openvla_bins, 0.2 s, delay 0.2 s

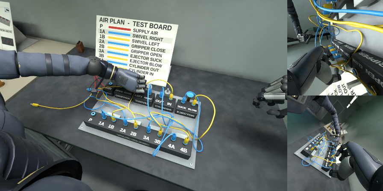R 313 38 375, -36 42 83, -88 -44 -16, 13, tips 17 27 106, 17 67 108, 6 43 74, -10 40 66, -22 39 60. L -4 -48 629, 62 -4 78, -66 -56 50, 14, tips 17 -27 107, 17 -68 108, 6 -44 72, -10 -40 65, -21 -38 59. Base. Head 26 49. Camera 523, 0 -66 -75

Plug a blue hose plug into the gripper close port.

128 128 128 128 128 128 35 128 128 128 128 128 128 128 128 128 128 128 128 128 128 128 122 128 120 128 128 128 35 128 127 128 128 128 128 128 128 128 128 128 129 128 128 128 128 128 128 128 128
